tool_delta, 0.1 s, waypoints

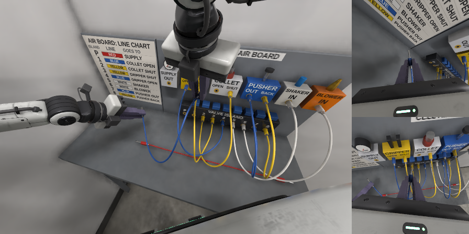R 69 214 292, 19 90 39, 85 4 -52, 13. L -153 377 369, 51 64 58, 70 -70 16, 13. Base. Head -13 47. Camera 484, 0 73 68, 100 0 0

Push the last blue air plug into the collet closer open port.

R510508504500501500487 L479520520486489503487 B500500500 E500498
